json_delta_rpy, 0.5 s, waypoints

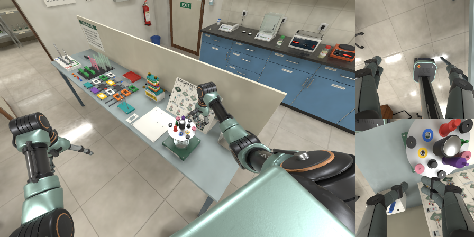R 556 -428 262, 6 0 -100, 99 14 6, 25, tips 0 -22 145, 12 20 147, -12 20 147. L 602 217 321, 0 0 -100, 0 -100 0, 126, tips 0 75 145, 12 -74 147, -12 -74 147. Base. Head -29 47. Camera 124 -41 908, 59 -33 -74, -49 -87 0

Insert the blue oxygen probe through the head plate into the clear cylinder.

{"right": {"position": {"x": -83.8, "y": -179.6, "z": -63.4}, "rotation": {"roll": 0.5, "pitch": 0.1, "yaw": -8.1}, "thumb": {"thumb_x": 0.0, "thumb_y": -0.1, "thumb_z": 0.0}, "index": {"index_x": 0.0, "index_y": -0.2, "index_z": -0.1}, "middle": {"middle_x": 0.0, "middle_y": 0.1, "middle_z": 0.0}}, "left": {"position": {"x": 0.1, "y": 0.0, "z": 0.1}}, "base": {"forward": 0.1, "left": 0.0, "turn_left": 0.0}, "head": {"pan": -0.1, "tilt": -0.1}}
